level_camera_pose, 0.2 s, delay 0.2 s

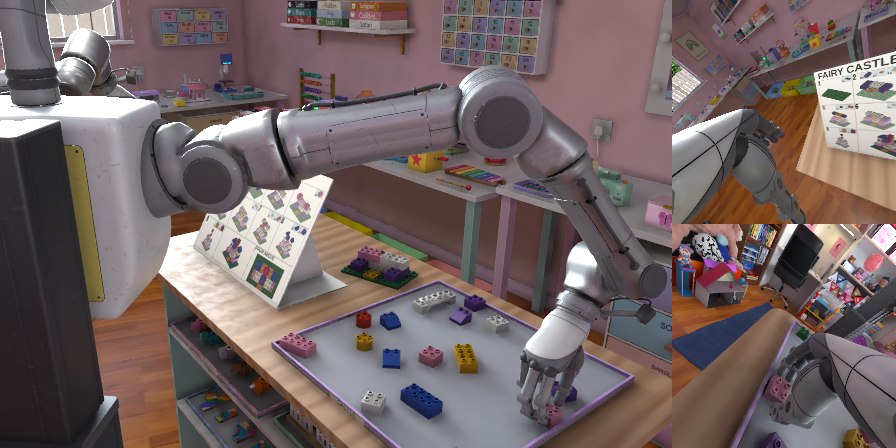R 334 604 781, 0 100 0, -80 0 -60, 40, tips 14 22 134, 26 79 135, 7 79 135, -11 43 71. L -462 319 1333, 0 100 0, -10 0 -99, 104, tips 9 10 133, 25 -112 135, 6 -113 135, -11 -113 131. Base. Camera 634, 0 36 93, 100 0 0
R583651445500600500420500440040t500500500i500500500m500500500r500500500 L384580583500600500490500401104t500500500i500500500m500500500r500500500 B500500500

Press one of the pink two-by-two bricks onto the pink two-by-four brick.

R583652445500600500420500440030t501505500i500493500m500494500
